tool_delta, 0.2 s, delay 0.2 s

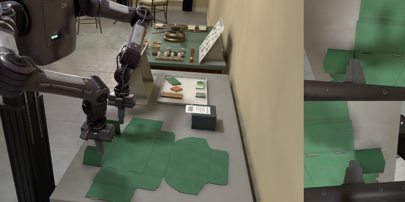R -174 695 992, 3 99 14, -97 0 23, 0. L -119 696 1228, -3 99 -14, 97 0 -23, 0. Base. Camera 1546, 1 44 90, 100 -2 0

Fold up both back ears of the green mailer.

R543417491499509500501 L544584490500509500500
